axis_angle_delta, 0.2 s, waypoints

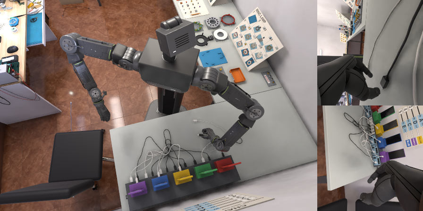R 337 -340 966, 39 -18 -90, 42 91 0, 15, tips 13 20 105, 13 59 105, 6 37 62, -8 34 55, -18 33 50. L 204 323 820, 8 -58 -81, 99 15 -1, 16, tips 13 -20 105, 13 -59 105, 5 -37 62, -9 -34 56, -18 -33 50. Base. Camera 585 119 2103, -36 -12 -93, -30 95 -1

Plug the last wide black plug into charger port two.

right position: 0.0 0.0 0.0; thumb: 0.0 0.0 0.0; index: 0.0 0.0 0.0; middle: 0.0 0.0 -0.1; ring: 0.0 0.0 0.0; little: 0.0 0.0 -0.1
left position: 0.0 0.2 -1.1; rotation: 0.06 -0.50 0.86 0.9; thumb: 0.0 0.1 0.0; index: 0.0 0.0 0.0; middle: 0.0 0.0 0.0; little: 0.0 0.0 0.0
base: 0.0 0.0 0.0
